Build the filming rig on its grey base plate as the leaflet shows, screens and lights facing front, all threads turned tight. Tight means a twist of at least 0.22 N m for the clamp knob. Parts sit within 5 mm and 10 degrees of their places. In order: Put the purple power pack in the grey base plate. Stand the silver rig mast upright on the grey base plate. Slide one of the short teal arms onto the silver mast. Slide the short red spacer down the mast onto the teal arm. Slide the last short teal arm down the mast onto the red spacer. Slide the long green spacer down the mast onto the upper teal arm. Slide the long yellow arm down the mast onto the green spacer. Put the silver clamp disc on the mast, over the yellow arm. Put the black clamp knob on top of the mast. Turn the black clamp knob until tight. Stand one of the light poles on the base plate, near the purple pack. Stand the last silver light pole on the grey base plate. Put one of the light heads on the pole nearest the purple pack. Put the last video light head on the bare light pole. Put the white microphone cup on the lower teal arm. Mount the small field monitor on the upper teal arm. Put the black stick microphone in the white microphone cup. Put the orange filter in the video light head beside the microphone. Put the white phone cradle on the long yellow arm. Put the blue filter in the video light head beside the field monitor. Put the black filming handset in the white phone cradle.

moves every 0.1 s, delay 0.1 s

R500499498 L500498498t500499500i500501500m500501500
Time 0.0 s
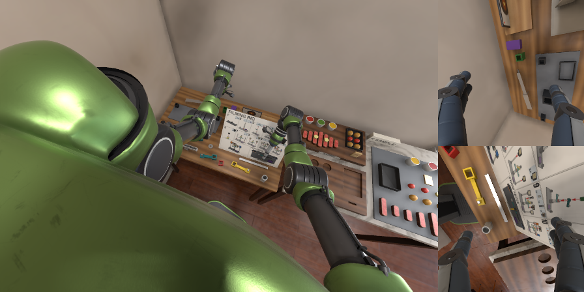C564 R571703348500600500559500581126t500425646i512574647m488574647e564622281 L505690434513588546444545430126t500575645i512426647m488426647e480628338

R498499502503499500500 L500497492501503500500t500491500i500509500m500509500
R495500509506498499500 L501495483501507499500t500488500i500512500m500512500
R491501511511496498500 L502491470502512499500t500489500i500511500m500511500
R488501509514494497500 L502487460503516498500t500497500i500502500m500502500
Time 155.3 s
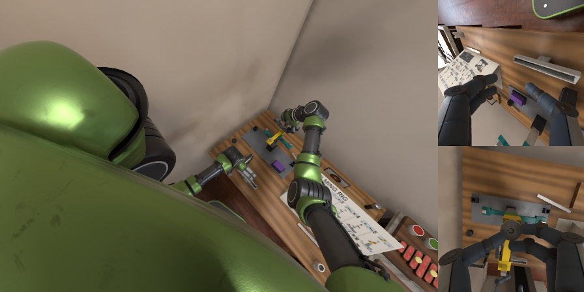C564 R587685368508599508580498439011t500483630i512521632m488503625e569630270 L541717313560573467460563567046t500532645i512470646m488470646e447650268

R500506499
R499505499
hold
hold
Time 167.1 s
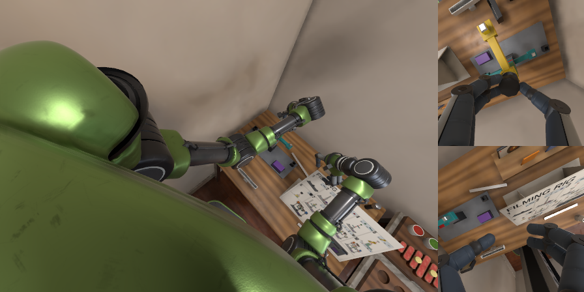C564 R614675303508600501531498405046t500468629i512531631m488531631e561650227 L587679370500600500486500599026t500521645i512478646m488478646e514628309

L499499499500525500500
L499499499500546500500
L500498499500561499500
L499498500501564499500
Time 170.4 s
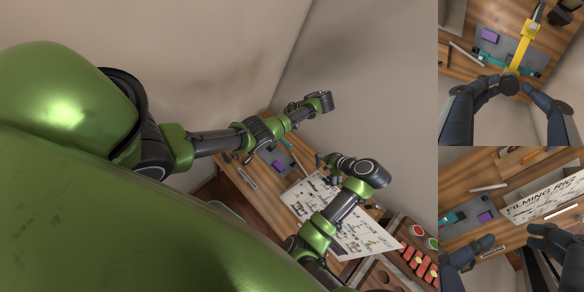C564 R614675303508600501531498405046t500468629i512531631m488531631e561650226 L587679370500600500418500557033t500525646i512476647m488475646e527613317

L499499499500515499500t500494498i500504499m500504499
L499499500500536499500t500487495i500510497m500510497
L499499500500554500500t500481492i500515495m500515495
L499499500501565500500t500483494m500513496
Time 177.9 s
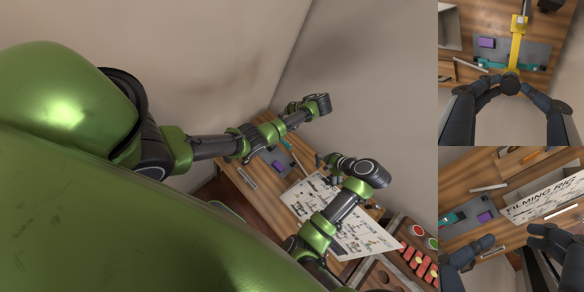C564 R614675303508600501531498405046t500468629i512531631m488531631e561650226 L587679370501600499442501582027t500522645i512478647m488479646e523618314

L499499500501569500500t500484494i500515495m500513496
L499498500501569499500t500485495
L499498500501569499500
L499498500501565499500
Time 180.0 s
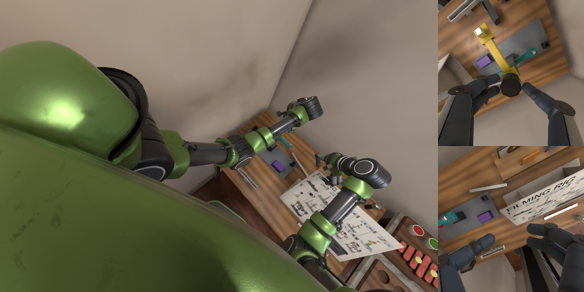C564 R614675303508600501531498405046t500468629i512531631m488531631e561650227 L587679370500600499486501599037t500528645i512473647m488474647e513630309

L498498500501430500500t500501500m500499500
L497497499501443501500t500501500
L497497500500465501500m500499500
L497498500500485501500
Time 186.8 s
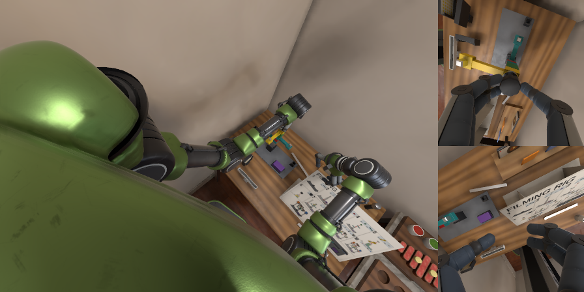C564 R614675303508600501531498405046t500468629i512531631m488531631e561650227 L588679370500600500562500578029t500524645i512478646m488477646e505635308

L498499500500438500500t500504500i500496500m500497500
L499499500500432500500m500497500
L498499500501430500500i500497500
L498499500501430500500m500498500
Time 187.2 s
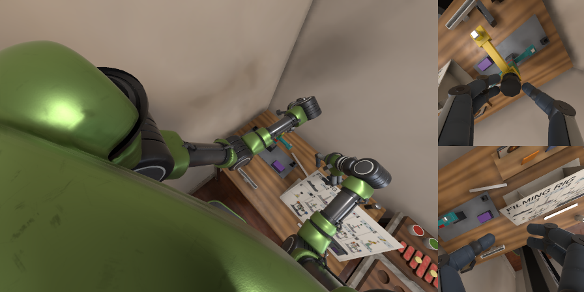C564 R614675303508600501531498405046t500468629i512531631m488531631e561650227 L588679370500600499496501600037t500528645i512474646m488474646e512631309

L498498500501430501500
L498498500501434501500t500501500i500499500
L497497499501454501500m500499500
L496498499501476501500
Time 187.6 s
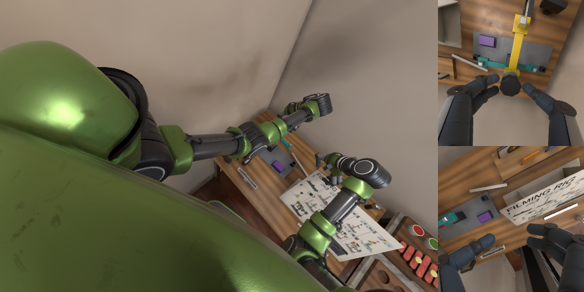C564 R614675303508600501531498405046t500468629i512531631m488531631e561650227 L587679370501600500431501572039t500528645i512473646m488473647e524617314

L497498499500492500500
hold
hold
hold
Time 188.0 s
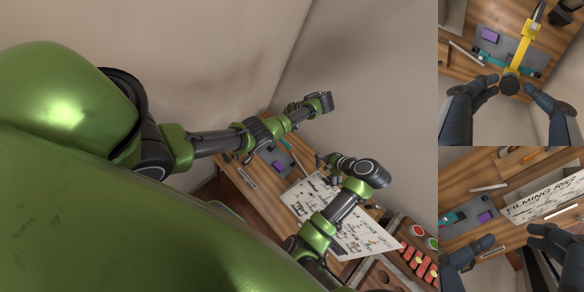C564 R614675303508600501531498405046t500468629i512531631m488531631e561650226 L587679369500600500417500556040t500529645i512472646m488472647e526613316

L498500500500501500500t500496500i500505500m500505500
L499500500500502500500
L498500499500503500500m500505500
L498499499500507500500t500496500i500504500m500504500
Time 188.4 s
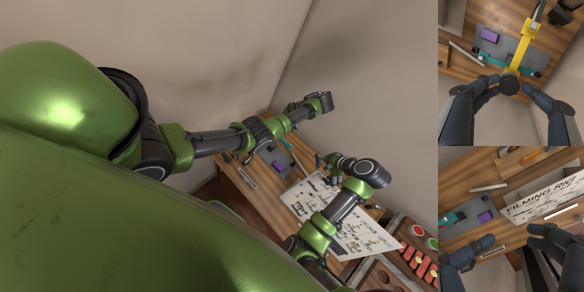C564 R614675303508600501531498405046t500468629i512531631m488531631e561650226 L587679370500600500418500557033t500526645i512476646m488476647e526613317

L498499499500525500500t500496499i500504499m500504499
L499499500500545500500t500487496i500510497m500510497
L499500500500561500500t500480492i500516494m500516494
L499499500500567500500
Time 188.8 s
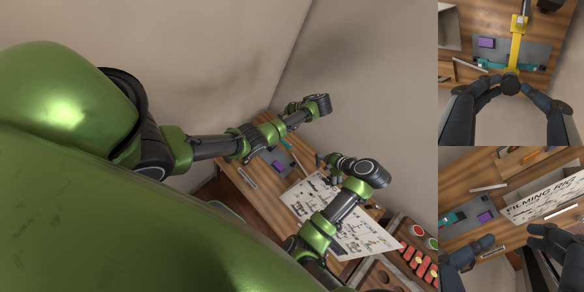C564 R614675303508600501531498405046t500468629i512531631m488531631e561650226 L587679370500600499442501581027t500522644i512478646m488479646e523618314

L499499500501569500500i500517495m500516495
L499499500501569499500i500516495m500515495
L499499500501569499500t500483494
L499498500501565499500i500515495m500514496
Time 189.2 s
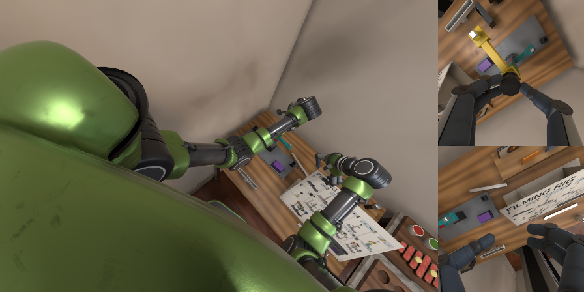C564 R614675303508600501531498405046t500468629i512531631m488531631e561650227 L588679370499600499520501598026t500522644i512479646m488479646e512631309

L500498500501546499500
L500498500501524498500t500484495
hold
L499498499500502499500t500485495i500514496m500513496
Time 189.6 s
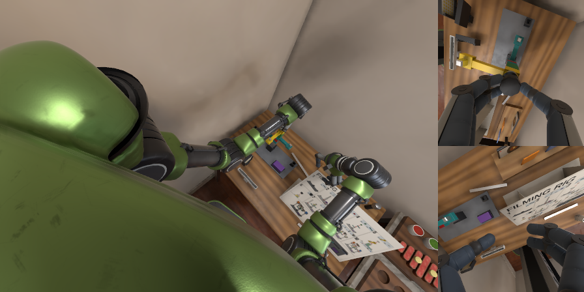C564 R614675303508600501531498405046t500468629i512531631m488531631e561650226 L588679370500600500565500576026t500522644i512479646m488479646e505635308

Li500513496m500512496
Lt500486495i500512496m500511496
L499499500t500493498i500506498m500506498
L499499500500499500500t500499500i500501500m500501500
L498499500500486500500t500502500i500499500m500499500
L497499499500464500500t500503500i500498500m500498500
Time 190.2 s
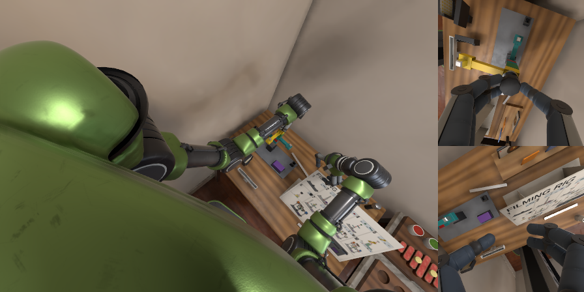C564 R614675303508600501531498405046t500468629i512531631m488531631e561650227 L588679370500600500565500576027t500522644i512478646m488479646e505635308

L498499499500445500500t500503500i500496500m500496500
L499499499500435500500t500502500
L499499500500431500500
L498499500501430500500t500501500i500498500m500498500
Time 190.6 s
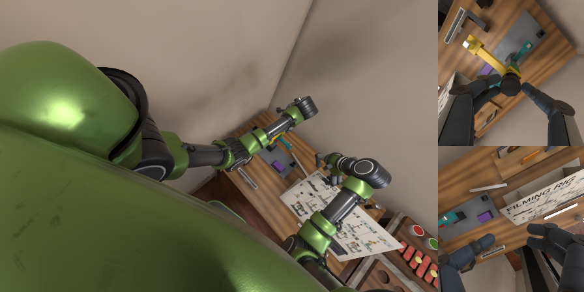C564 R614675303508600501531498405046t500468629i512531631m488531631e561650227 L588679370500600499517501598034t500526645i512475646m488475646e510632309

L498498500501430500500t500501500m500498500
L498498500501430501500t500502500
L497498500501442501500i500499500
L496498500501465501500t500502501
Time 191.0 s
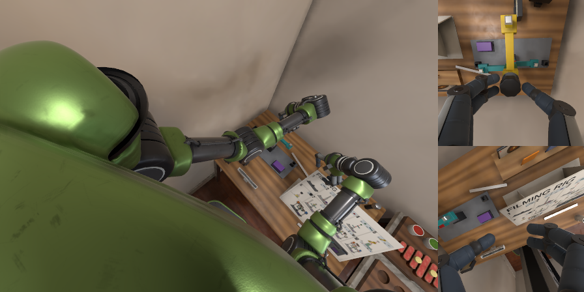C564 R614675303508600501531498405046t500468629i512531631m488531631e561650227 L587679369501600499439501579037t500527645i512473646m488473646e522620313

hold
L498498499500496500500
hold
hold
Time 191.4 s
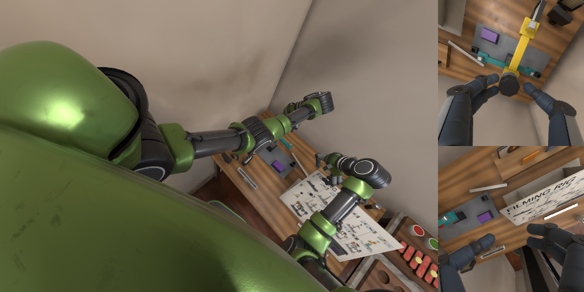C564 R614675303508600501531498405046t500468629i512531631m488531631e561650226 L587679370500600501418500557040t500529646i512472646m488473647e526613316

L498500499500501500500t500495500i500504500m500504500
L499500500500502500500t500494500i500505500m500505500
L498499499500503500500
L498499499500507499500t500498500i500501500m500501500
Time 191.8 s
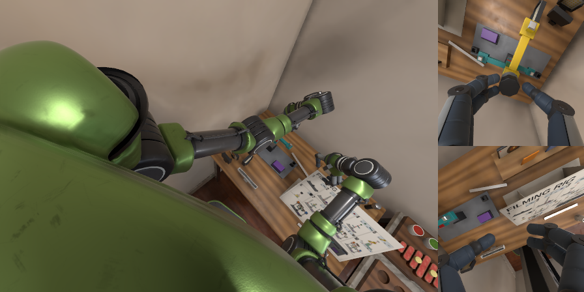C564 R614675303508600501531498405046t500468629i512531631m488531631e561650227 L587679370500600500417500557037t500527646i512474646m488474647e527612317

L498499499499525499500t500493498i500505499m500505499
L499499500500546499500t500486495i500510497m500510497
L499499500500561500500t500482493i500514496m500514496
L499499500501567500500t500485494i500512496m500512496
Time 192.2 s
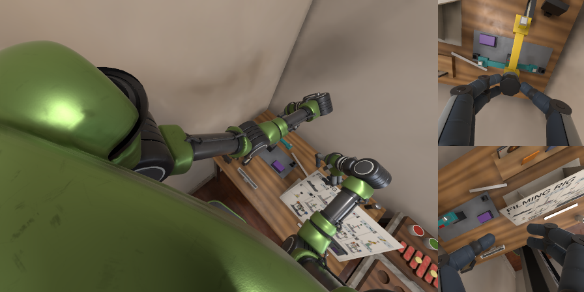C564 R614675303508600501531498405046t500468629i512531631m488531631e561650226 L587679370501600499435501576028t500522645i512477646m488478646e523619314

L499499500501569500500t500486495
L499499500501569500500t500487496i500512497m500511497
L499499500501569500500
L499498500502565499500
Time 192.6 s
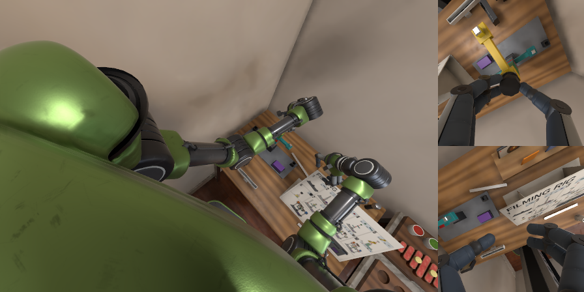C564 R614675303508600501531498405046t500468629i512531631m488531631e561650227 L588679370500600499510501600026t500521644i512478646m488478646e512631309

L500498500502546499500
L499498501501524499500t500488496i500510497m500510497
Lt500489496m500509497
Lt500490497i500509498m500508498
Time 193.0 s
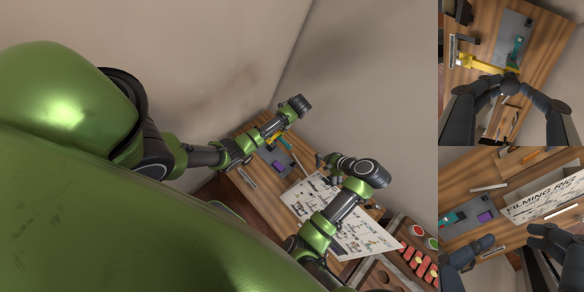C564 R614675303508600501531498405046t500468629i512531631m488531631e561650226 L588679370500600500564500577027t500522645i512478646m488478646e505635308

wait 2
Li500508497
L499499499t500493498i500506498m500506498
Lt500498499i500502499m500502499
L499499499500495500500t500501500i500499500m500499500
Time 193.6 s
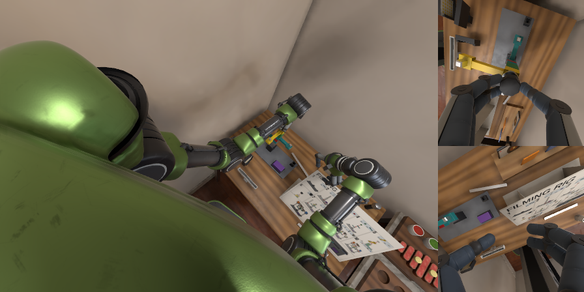C564 R614675303508600501531498405046t500468629i512531631m488531631e561650227 L588679370500600500565500576027t500522645i512478646m488478646e505635309

L498499499500475500500t500502500i500498500m500498500
L497499499500454500500t500503500i500497500m500497500
L498499500500438500500t500504500i500496500m500496500
L498499500501432500500
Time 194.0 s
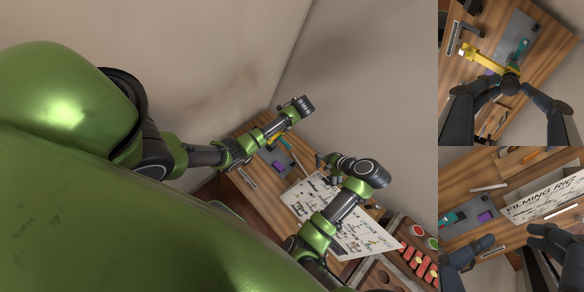C564 R614675303508600501531498405046t500468629i512531631m488531631e561650227 L588679369500600499537501593033t500525645i512475646m488475646e507634308

L498499500501430500500
L498498500501430500500t500501500
L498498500501430500500t500501500m500499500
L498498500501434501500t500501500
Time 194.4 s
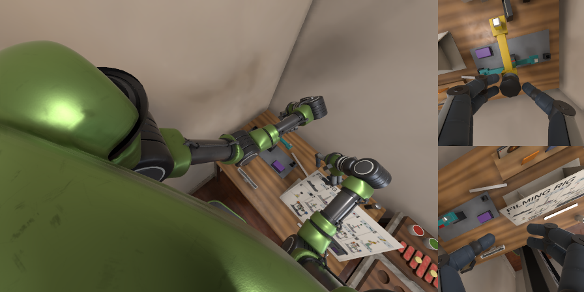C564 R614675303508600501531498405046t500468629i512531631m488531631e561650227 L587679370501600499456501590038t500528645i512472646m488473646e517625311

L497498499501453501500
hold
Lt500501500
hold
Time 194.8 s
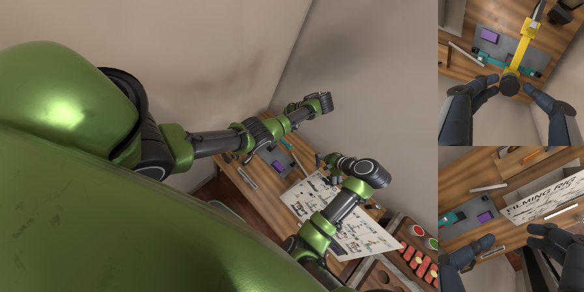C564 R614675303508600501531498405046t500468629i512531631m488531631e561650226 L587679369500600500418500557039t500528645i512472646m488472646e526613316

hold
hold
L499499500500501500500t500496500i500505500m500505500
L499499500500502500500
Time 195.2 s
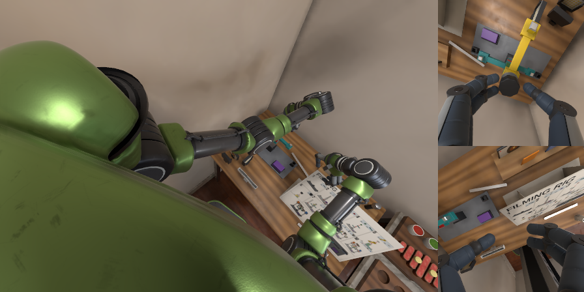C564 R614675303508600501531498405046t500468629i512531631m488531631e561650227 L587679370500600500417500556040t500529645i512472646m488472646e527613317

L499499500500503500500t500496500
L498499499500506500500t500496500i500503500m500504500
L498499499500525500500t500495499i500504499m500504499
L499500499500546499500t500486496i500511497m500511497
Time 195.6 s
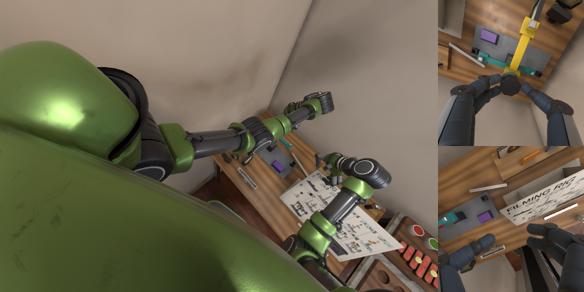C564 R614675303508600501531498405046t500468629i512531631m488531631e561650227 L587679370500600500421500561030t500524645i512477647m488477647e526613316

L499500500500561500500t500480492i500516495m500515495
L499499500500567500500t500483493i500515495m500513496
L499499500501569500500t500483494i500515495m500514496
L499499500501569499500t500485495m500513496
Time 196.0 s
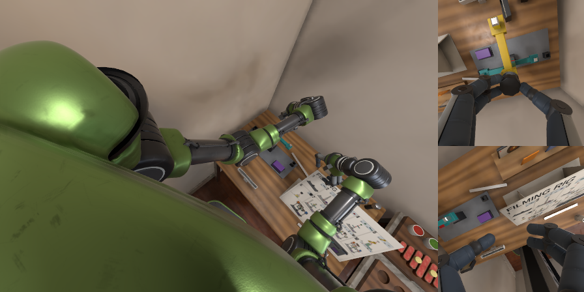C564 R614675303508600501531498405046t500468629i512531631m488531631e561650227 L588679370500600499469501595026t500522644i512478646m488479646e517625311

L499499500501569499500t500486495i500514496m500512496
L499499500501565499500
L500498500501546499500t500487496i500513496m500511497
L500498500501525498500
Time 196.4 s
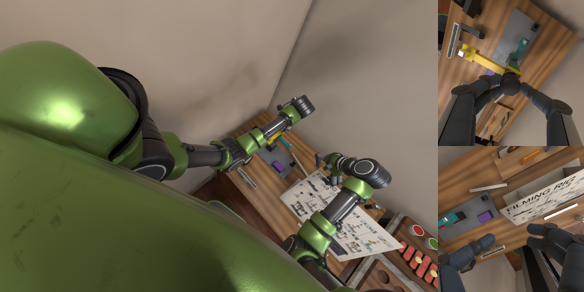C564 R614675303508600501531498405046t500468629i512531631m488531631e561650227 L588679370499600499555501584026t500522644i512478646m488479646e507634308

L500498500
Lt500488496i500512497m500510497
Li500511497
Lt500489496m500509497
L499499499500499500500t500494499i500506499m500505499
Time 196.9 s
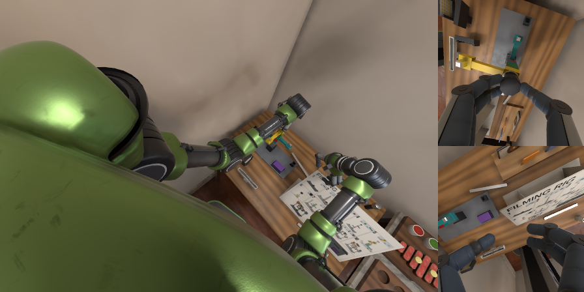C564 R614675303508600501531498405046t500468629i512531631m488531631e561650227 L588679370500600500566500575027t500522645i512478646m488479646e505635308

L499499499500498500500t500499500i500501500m500501500
L498499499500486500500t500501500i500499500m500498500
L498499500500464500500t500502500i500497500m500497500
L498500500500445500500t500503500i500496500m500496500
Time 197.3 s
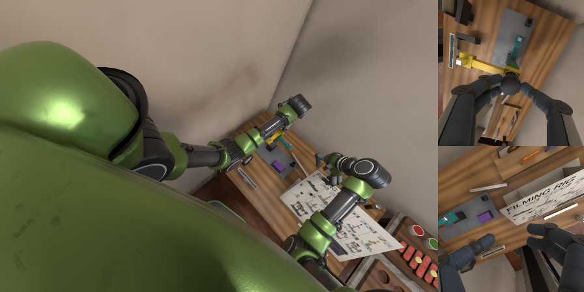C564 R614675303508600501531498405046t500468629i512531631m488531631e561650227 L588679370500600500558500581030t500524645i512477647m488478646e505635308

L498499500500434500500t500503500
L498499500501431500500
L499498500501430500500i500498500m500498500
L498498500501430500500t500501500m500498500
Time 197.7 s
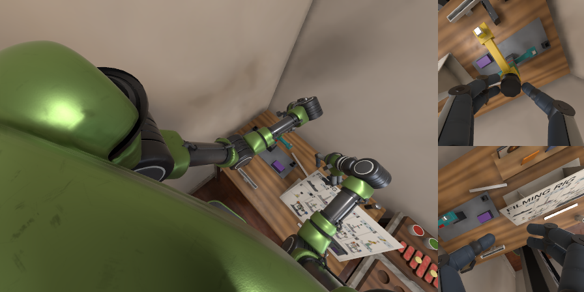C564 R614675303508600501531498405046t500468629i512531631m488531631e561650227 L587679370500600499486501599036t500527645i512474647m488474647e513630309

L498498500501430500500t500501500
L497498499501443501500t500502500
L497498499500465501500
L497498499500485501500
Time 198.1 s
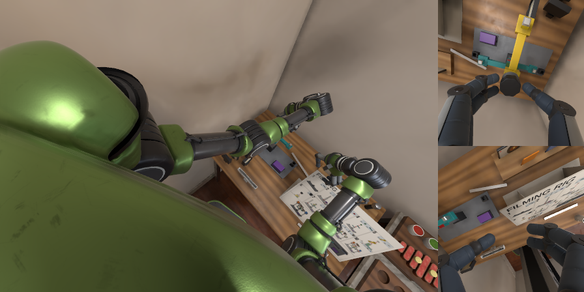C564 R614675303508600501531498405046t500468629i512531631m488531631e561650226 L587679370500600500422500562039t500528645i512472647m488473647e524616315

hold
hold
hold
L498499500500501500500t500496500i500505500m500504500
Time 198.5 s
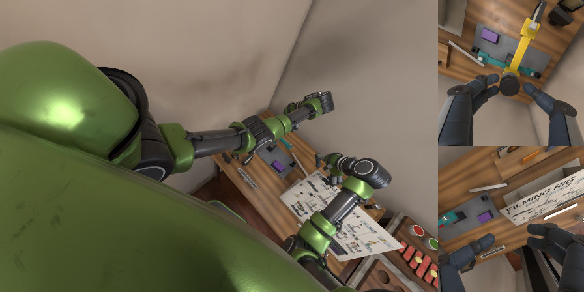C564 R614675303508600501531498405046t500468629i512531631m488531631e561650227 L587679369500600500417500556040t500529645i512472647m488473647e527612317

L498499500500502500500i500506500m500505500
L498499500500503499500t500496500m500505500
L498500499500507499500t500496500m500504500
L499500499500525500500t500495499i500505499m500504499
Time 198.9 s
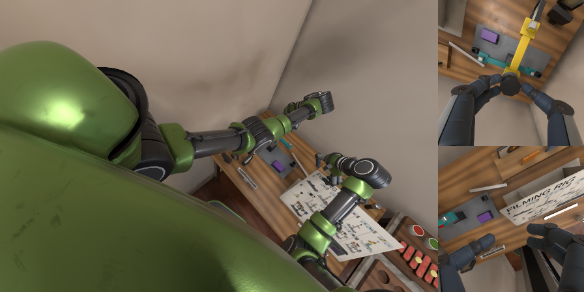C564 R614675303508600501531498405046t500468629i512531631m488531631e561650226 L587679370500600500419500558032t500525645i512477647m488476647e526613316

L499499500500546500500t500488496i500510497m500510497
L499499500500561500500t500482493i500515494m500514495
L499499500501567500500t500485494i500513495m500512496
L499499500501569500500t500485495i500514496m500513496
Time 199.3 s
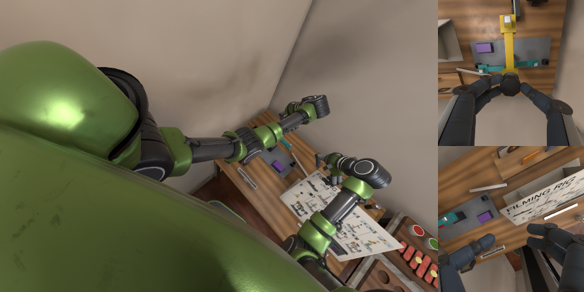C564 R614675303508600501531498405046t500468629i512531631m488531631e561650227 L587679370500600499459501591026t500522644i512479646m488478646e520622312

L499498500501569500500i500513496
L499498500501569499500
L499498500501565499500t500486496
L500498500502546499500
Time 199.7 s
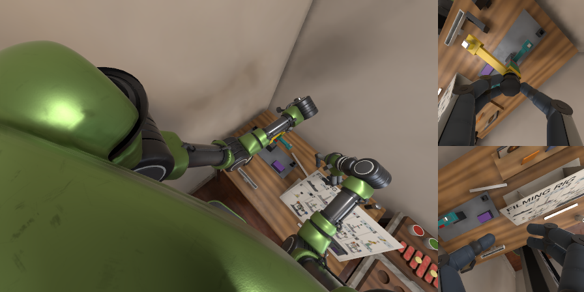C564 R614675303508600501531498405046t500468629i512531631m488531631e561650227 L588679369500600499539501592026t500522644i512479646m488479646e509633308

L499498500501524499500t500487496i500512496m500512497
Lm500511497
Lt500488496i500511497m500510497
Li500510497
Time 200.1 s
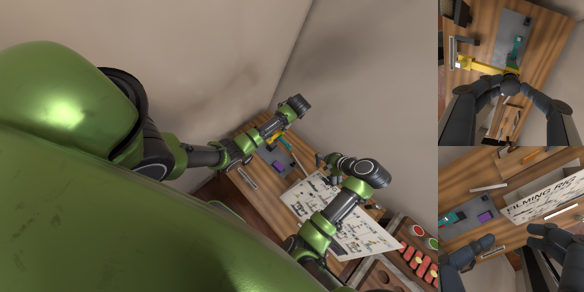C564 R614675303508600501531498405046t500468629i512531631m488531631e561650226 L588679369500600500565500576026t500522645i512479646m488479646e505635308

Lt500489496m500509497
Lt500494499i500505499m500505499
L499499500500499500500t500499500i500501500m500501500
L499499500500486500500t500501500i500499500m500499500
L498499499500464500500t500503500i500497500m500497500
L498499499500445500500t500504500i500496500m500496500
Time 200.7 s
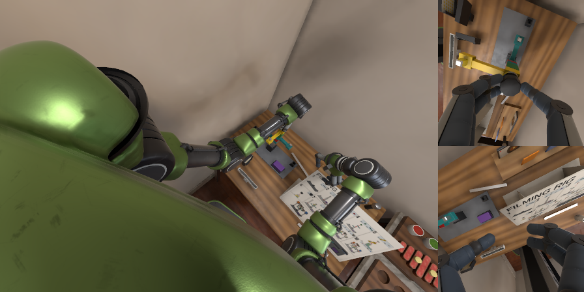C564 R614675303508600501531498405046t500468629i512531631m488531631e561650227 L588679370500600499558500581030t500524645i512478647m488477647e505635309

L498499500500434500500
L498499501501431500500i500496500m500497500
L498499500501430500500
L498498500501430501500t500501500
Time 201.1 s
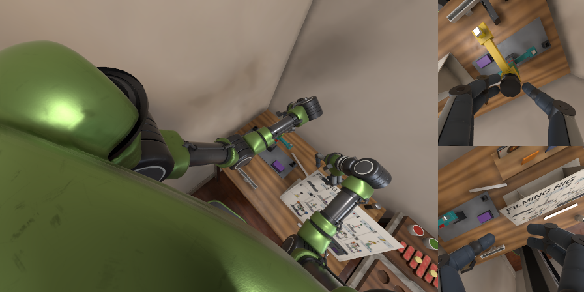C564 R614675303508600501531498405046t500468629i512531631m488531631e561650227 L587680370501600499486501599037t500528645i512474647m488473647e513630309

L498498499501430501500m500499500
L498497499501443501500t500501500
L497498499501465501500
hold
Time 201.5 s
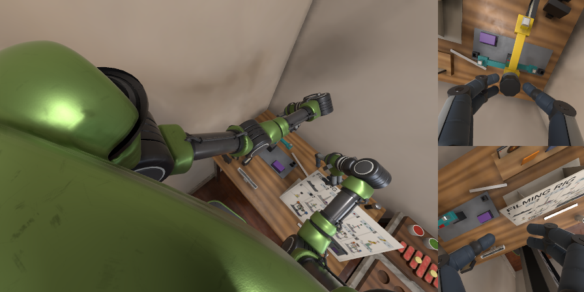C564 R614675303508600501531498405046t500468629i512531631m488531631e561650226 L587679369500600500422500562039t500528645i512473647m488472647e525616315

hold
hold
hold
Lt500496501i500505500m500505500
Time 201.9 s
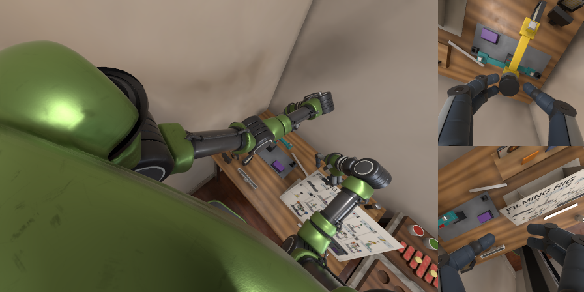C564 R614675303508600501531498405046t500468629i512531631m488531631e561650226 L587679369500600500417500556039t500529645i512473647m488472647e527613316

L499499500500502499500i500506500
Lt500495500m500505500
L498499500500507500500i500503499m500503499
L498499500500525500500t500490497i500508498m500508498
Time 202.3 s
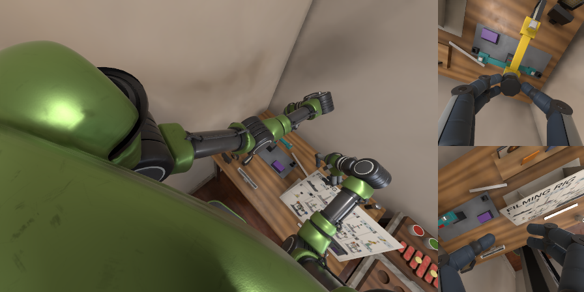C564 R614675303508600501531498405046t500468629i512531631m488531631e561650227 L587679370500600500418500558031t500525646i512477647m488477647e526613316

L499499500500546500500t500487496i500510497m500510497
L499499499500561500500i500510497m500510497
L499499499500567500500
L499499500501569500500t500490497i500508498m500508498
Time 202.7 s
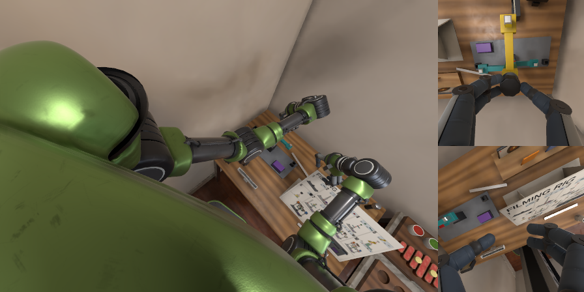C564 R614675303508600501531498405046t500468629i512531631m488531631e561650227 L587679370500600499459501591027t500522645i512479646m488478646e520622312

L499499500501569500500t500491497
L499499500501569499500t500492497i500507498m500507498
L499499500501565499500
L500498500501546499500t500492498
